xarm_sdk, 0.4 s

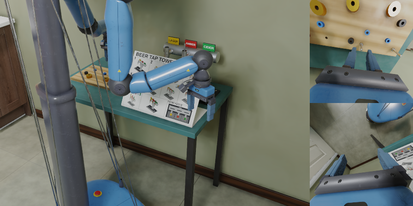R 290 -401 231, 1 -1 -100, 0 100 -1, 94. L 479 532 100, -1 0 -100, -35 94 1, 32. Base. Camera -616 -1202 969, 55 66 -50, 76 -64 -1
right.set_servo_cartesian([289.9, -400.9, 230.9, -179.3, 0.8, -180.0])
right.set_gripper_position(850)
left.set_servo_cartesian([479.2, 532.4, 100.3, 179.7, -0.2, -159.5])
left.set_gripper_position(288)
base.move(0.0, 0.0, 0.0)

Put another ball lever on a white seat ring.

right.set_servo_cartesian([289.7, -400.9, 230.8, -179.3, 0.8, -180.0])
left.set_servo_cartesian([478.8, 533.6, 86.1, 180.1, -0.2, -159.5])
base.move(0.0, -0.2, 0.0)
